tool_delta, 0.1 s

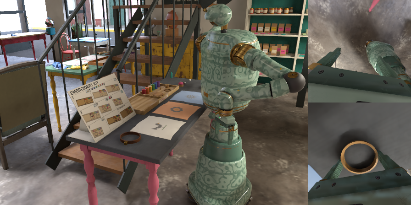R 439 667 2189, 0 100 1, 63 -1 77, 99. L 333 629 1201, 0 100 0, -30 0 96, 110. Base. Camera 1520, -1 35 94, 100 2 0

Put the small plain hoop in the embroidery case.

R501501490500500500497 L500500500 B500500500
